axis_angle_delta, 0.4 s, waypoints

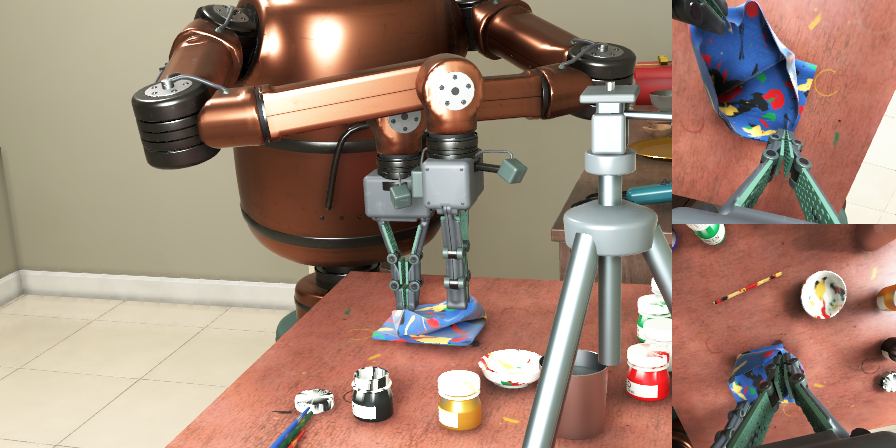R 634 -140 73, 0 0 -100, 72 -70 0, 2. L 477 -129 23, 1 0 -100, -70 -72 -1, 2. Camera 1716 -796 511, -88 40 -26, 43 90 -7

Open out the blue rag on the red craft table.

right position: 0.8 1.1 9.0; gripper: 0.0
left position: 1.2 6.7 11.8; rotation: 0.90 0.36 0.25 0.1; gripper: 0.0
